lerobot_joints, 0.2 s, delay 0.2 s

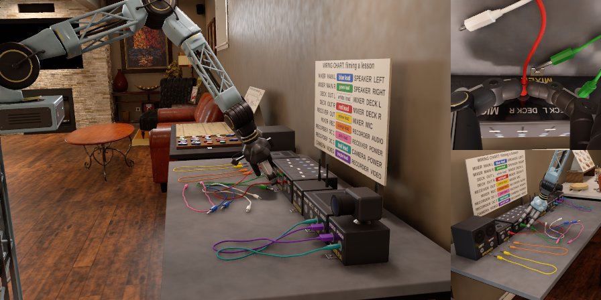R joints -15 64 -24 93 -82 -16 15, 877 -42 44, 44 -4 -90, 18 98 5, 4, tips 0 -17 159, 30 121 160, 0 10 161, -30 127 155. Torso joints 642. Camera 285 -1398 469, 29 94 -20, 95 -30 -3
{"j1.pos": -14.6, "j2.pos": 64.1, "j3.pos": -23.9, "j4.pos": 93.3, "j5.pos": -81.9, "j6.pos": -15.6, "j7.pos": 15.0, "grip.pos": 2, "thumb_x.pos": 0.0, "thumb_y.pos": -16.6, "thumb_z.pos": 159.3, "index_x.pos": 30.3, "index_y.pos": 120.8, "index_z.pos": 160.4, "middle_x.pos": 0.0, "middle_y.pos": 10.2, "middle_z.pos": 161.4, "ring_x.pos": -30.3, "ring_y.pos": 126.7, "ring_z.pos": 155.1, "t1.pos": 642.3}

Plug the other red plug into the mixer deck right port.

{"j1.pos": -14.4, "j2.pos": 64.3, "j3.pos": -23.9, "j4.pos": 92.8, "j5.pos": -82.3, "j6.pos": -15.6, "j7.pos": 15.4, "grip.pos": 0, "thumb_x.pos": 0.0, "thumb_y.pos": -5.5, "thumb_z.pos": 152.9, "index_x.pos": 30.3, "index_y.pos": 126.1, "index_z.pos": 155.2, "middle_x.pos": 0.0, "middle_y.pos": -6.2, "middle_z.pos": 151.5, "ring_x.pos": -30.3, "ring_y.pos": 131.1, "ring_z.pos": 150.8, "t1.pos": 642.3}
